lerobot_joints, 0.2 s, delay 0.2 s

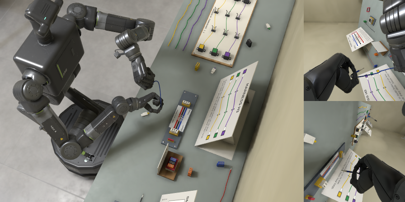R joints 38 19 -53 106 15 -46 -46, 541 30 133, 90 0 -44, 1 100 0, 0, tips 18 40 106, 20 49 107, 6 43 65, -10 41 58, -21 40 53. L joints 76 19 -45 114 47 -88 -26, 509 14 372, 75 13 -64, -17 99 0, 0, tips 18 -37 107, 19 -52 109, 6 -45 62, -10 -43 56, -22 -42 51. Torso joints 303. Base. Camera 862 -722 1724, -21 43 -88, 92 39 -4
{"right_j1.pos": 38.4, "right_j2.pos": 19.5, "right_j3.pos": -52.6, "right_j4.pos": 106.3, "right_j5.pos": 15.3, "right_j6.pos": -45.7, "right_j7.pos": -46.2, "right_grip.pos": 0, "right_thumb_x.pos": 18.2, "right_thumb_y.pos": 40.1, "right_thumb_z.pos": 105.6, "right_index_x.pos": 19.8, "right_index_y.pos": 49.4, "right_index_z.pos": 106.7, "right_middle_x.pos": 6.3, "right_middle_y.pos": 43.4, "right_middle_z.pos": 65.4, "right_ring_x.pos": -9.6, "right_ring_y.pos": 40.7, "right_ring_z.pos": 58.2, "right_little_x.pos": -21.4, "right_little_y.pos": 40.1, "right_little_z.pos": 52.8, "left_j1.pos": 75.9, "left_j2.pos": 19.4, "left_j3.pos": -45.5, "left_j4.pos": 113.5, "left_j5.pos": 46.6, "left_j6.pos": -87.6, "left_j7.pos": -26.2, "left_grip.pos": 0, "left_thumb_x.pos": 17.7, "left_thumb_y.pos": -37.4, "left_thumb_z.pos": 107.0, "left_index_x.pos": 19.0, "left_index_y.pos": -51.8, "left_index_z.pos": 108.6, "left_middle_x.pos": 6.4, "left_middle_y.pos": -45.0, "left_middle_z.pos": 62.4, "left_ring_x.pos": -10.1, "left_ring_y.pos": -43.4, "left_ring_z.pos": 55.5, "left_little_x.pos": -21.9, "left_little_y.pos": -42.2, "left_little_z.pos": 50.8, "t1.pos": 303.4, "forward.pos": 0.0, "left.pos": 0.0, "turn_left.pos": 0.0}

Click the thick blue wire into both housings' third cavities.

{"right_j1.pos": 39.3, "right_j2.pos": 20.1, "right_j3.pos": -52.4, "right_j4.pos": 105.0, "right_j5.pos": 17.2, "right_j6.pos": -44.6, "right_j7.pos": -46.6, "right_grip.pos": 0, "right_thumb_x.pos": 20.1, "right_thumb_y.pos": 57.0, "right_thumb_z.pos": 94.6, "right_index_x.pos": 22.8, "right_index_y.pos": 33.6, "right_index_z.pos": 94.5, "right_middle_x.pos": 6.3, "right_middle_y.pos": 44.4, "right_middle_z.pos": 63.3, "right_ring_x.pos": -10.6, "right_ring_y.pos": 42.2, "right_ring_z.pos": 56.1, "right_little_x.pos": -21.4, "right_little_y.pos": 41.0, "right_little_z.pos": 51.7, "left_j1.pos": 71.4, "left_j2.pos": 23.0, "left_j3.pos": -45.5, "left_j4.pos": 112.2, "left_j5.pos": 45.4, "left_j6.pos": -80.3, "left_j7.pos": -31.5, "left_grip.pos": 0, "left_thumb_x.pos": 18.1, "left_thumb_y.pos": -47.1, "left_thumb_z.pos": 101.9, "left_index_x.pos": 21.0, "left_index_y.pos": -42.7, "left_index_z.pos": 102.4, "left_middle_x.pos": 6.4, "left_middle_y.pos": -44.8, "left_middle_z.pos": 62.6, "left_ring_x.pos": -10.3, "left_ring_y.pos": -43.7, "left_ring_z.pos": 55.3, "left_little_x.pos": -21.5, "left_little_y.pos": -42.1, "left_little_z.pos": 50.8, "t1.pos": 303.4, "forward.pos": 0.0, "left.pos": 0.0, "turn_left.pos": 0.0}
